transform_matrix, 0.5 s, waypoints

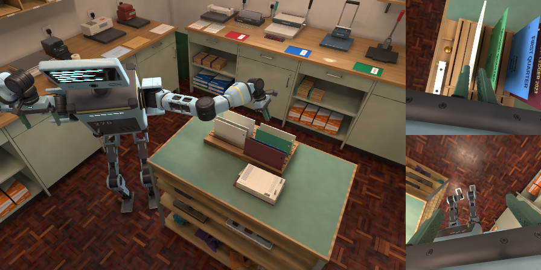R 382 -202 434, 0 0 -100, 0 -100 0, 110. L 236 868 210, 33 37 -87, 74 -67 0, 14. Base. Camera 1313 334 1166, -72 11 -69, 15 99 0
right matrix: 1.000 0.000 -0.001 0.382 0.000 -1.000 0.001 -0.202 -0.001 -0.001 -1.000 0.434; gripper: 0.110
left matrix: 0.584 0.740 0.332 0.236 0.642 -0.672 0.370 0.868 0.497 -0.003 -0.868 0.210; gripper: 0.014
base: 0.000 0.000 0.000

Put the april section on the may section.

right matrix: 1.000 0.000 -0.001 0.382 0.000 -1.000 0.000 -0.202 -0.001 0.000 -1.000 0.434
left matrix: 0.578 0.747 0.329 0.236 0.647 -0.665 0.373 0.866 0.497 -0.003 -0.868 0.126
